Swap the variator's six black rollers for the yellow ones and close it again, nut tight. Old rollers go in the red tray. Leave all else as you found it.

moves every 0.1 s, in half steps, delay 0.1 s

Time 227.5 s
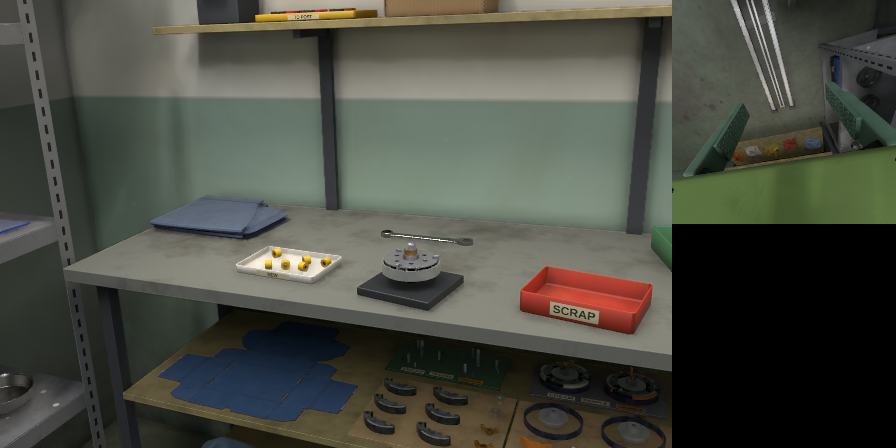C517 R315573363500600500408500540104e309414298

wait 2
B503500499
B508500498
B514500497
B520500495
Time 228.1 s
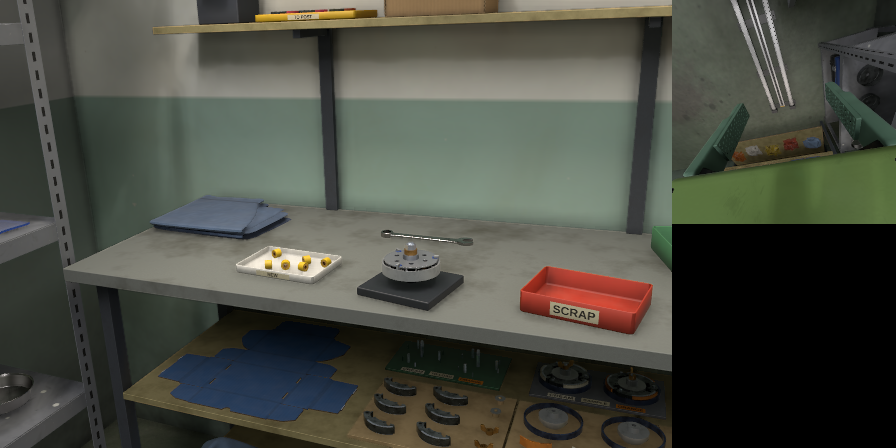C517 R318573366500600500408500540104e310414301

B524500494
B529500493
B534501492
B538501491
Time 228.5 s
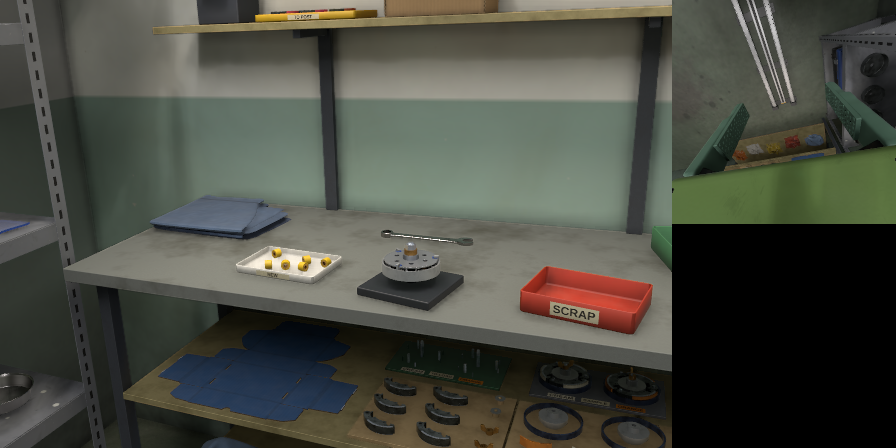C517 R326572377500600500409500542104e318414313

B542501490
B546502488
B550502487
B554503487
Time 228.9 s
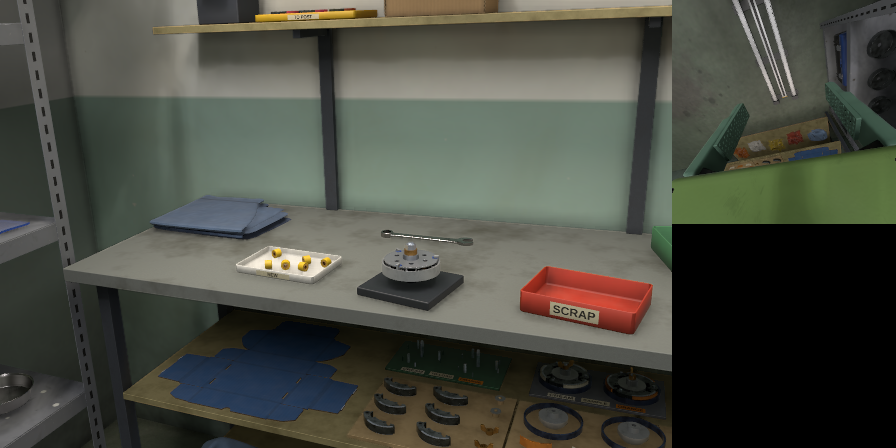C517 R340573394500600500411500545104e329414330

B557504486
B560504486
B562505485
B564506484
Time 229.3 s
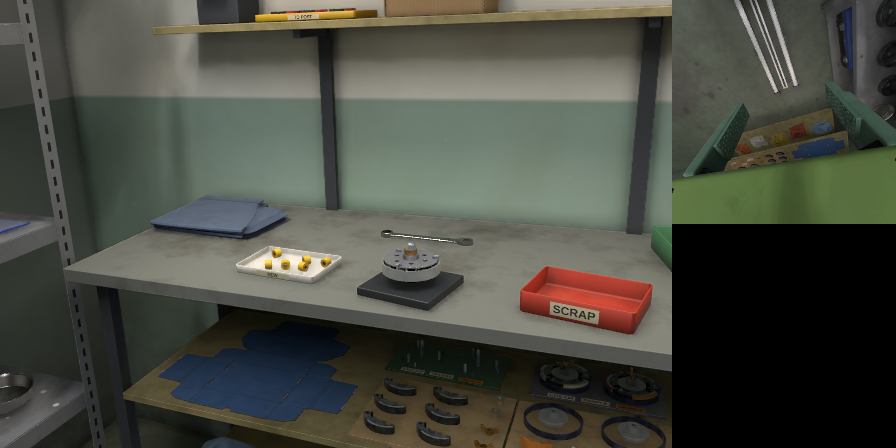C517 R358572417500600500413500549104e344414354

B566507484
B567508484
B568509483
B569510483
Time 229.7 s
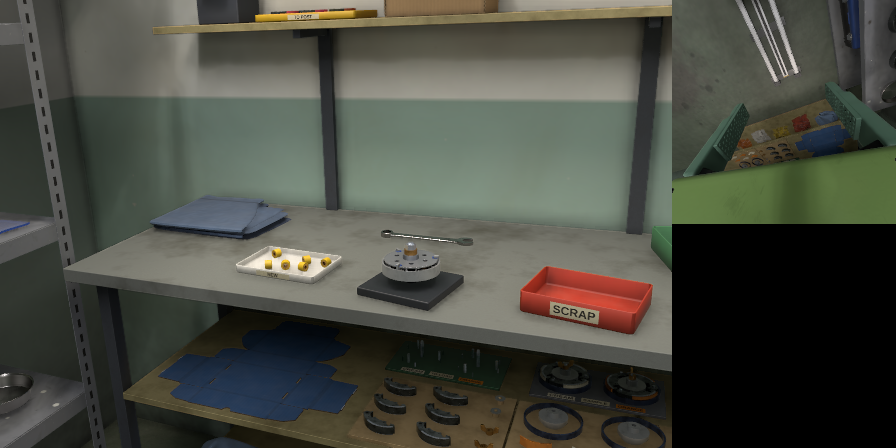C517 R378573443500600500416500554104e361414380

B569511483
B569512483
B568513483
B566514483
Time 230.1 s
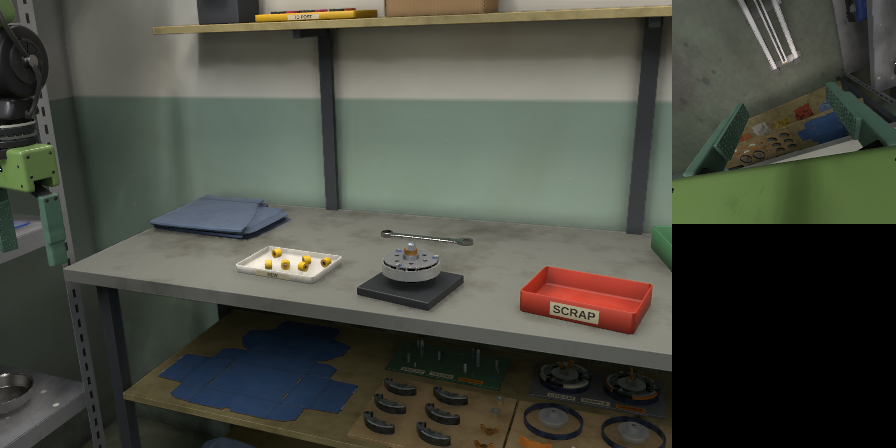C517 R398573468500600500419500558104e378414407

B565514484
B563514485
B561514485
B558515485
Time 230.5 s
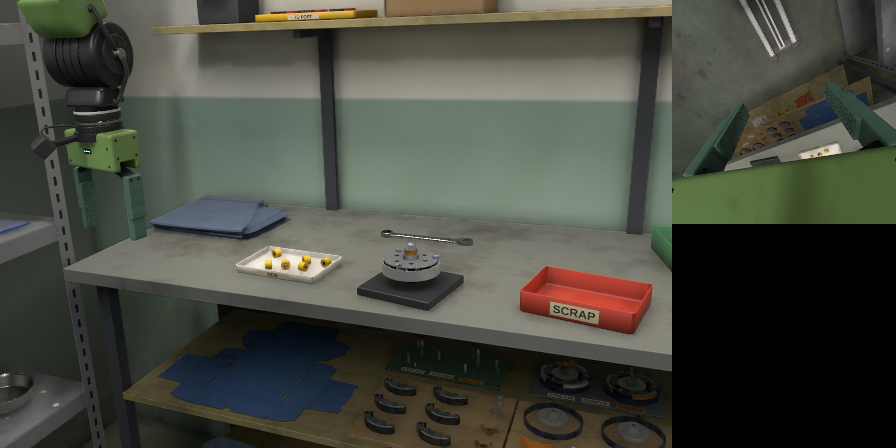C517 R417573492500600500421500562104e394414431

B555515486
B552514487
B548514488
B544513488
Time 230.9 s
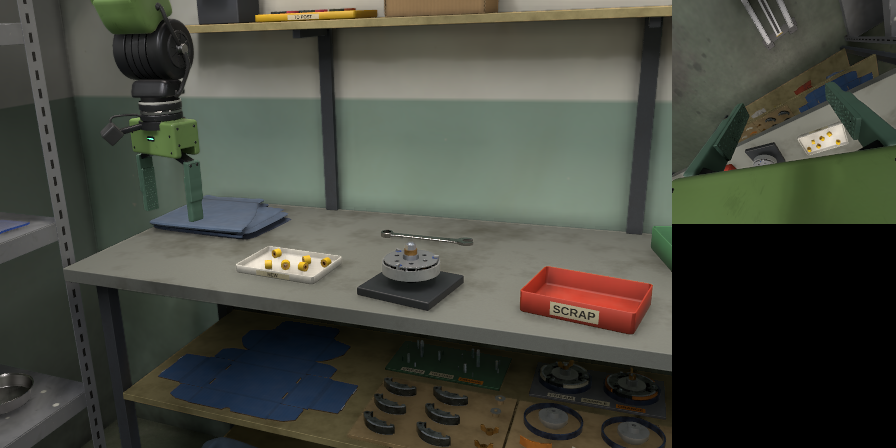C517 R433573512500600500424500565104e407414452

B540512489
B536512491
B532511492
B528509493
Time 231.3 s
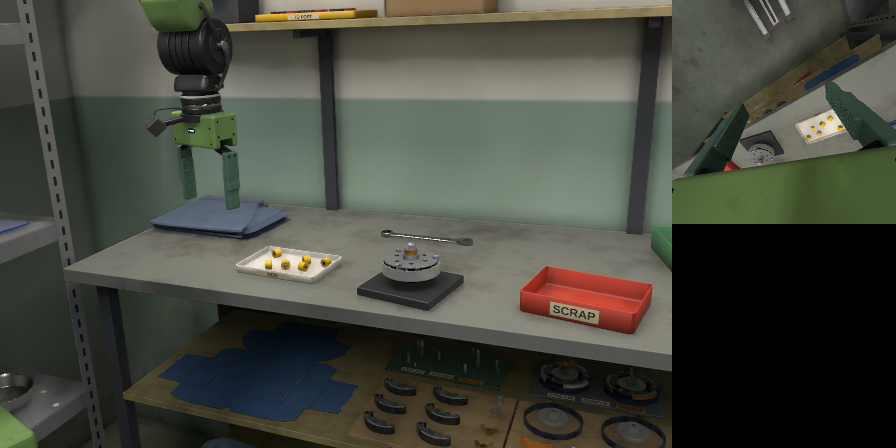C517 R444573525500600500426500567104e417414466

B523508494
B518506495
B513504497
B508503498
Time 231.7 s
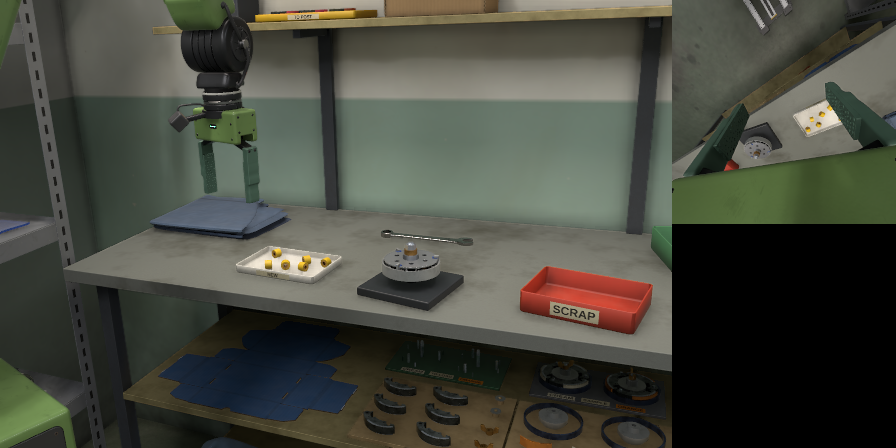C517 R451573532500600500427500568104e422414474

hold
hold
hold
hold
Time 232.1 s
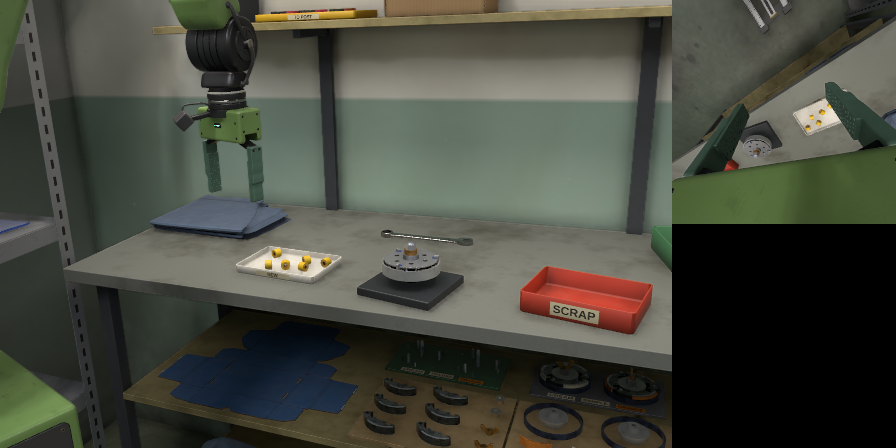C517 R451572533500600500427500569104e422414474

hold
hold
R512504501500504500500
R529512501500510500500
R553522503500518500500
